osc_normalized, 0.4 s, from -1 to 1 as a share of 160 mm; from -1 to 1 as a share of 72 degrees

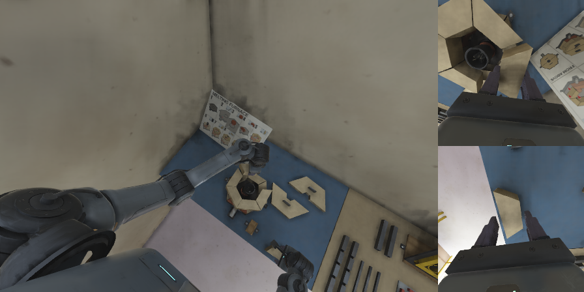R 262 -292 76, 0 0 -100, 100 4 0, 57. L 508 44 190, 0 0 -100, 86 50 0, 45. Base. Camera 209 35 1018, 34 24 -91, 58 -81 0

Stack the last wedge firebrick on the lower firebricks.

[0.000, 0.006, -0.149, 0.000, 0.000, 0.000, 0.31, -0.012, -0.004, -0.198, 0.000, 0.000, 0.000, 0.29, 0.000, 0.000, 0.000]
